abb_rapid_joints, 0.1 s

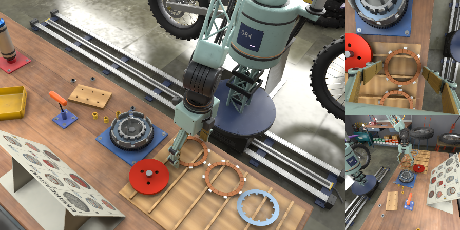R joints -11 54 94 0 32 -74, 857 160 29, 0 0 -100, -100 9 0, 145. Torso joints 167. Base. Camera 1454 472 960, -55 -37 -75, -61 79 6
MoveAbsJ [-11.0,54.0,93.6,-0.3,32.3,-73.7], vmax, fine, tool0;
g_MoveTo 145.2;
Set_torso [167.3];
Set_base [0.0,0.0,0.0];

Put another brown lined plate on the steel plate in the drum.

MoveAbsJ [-11.0,53.7,93.7,-0.2,32.7,-73.8], vmax, fine, tool0;
g_MoveTo 143.7;
Set_base [0.0,-0.1,0.0];
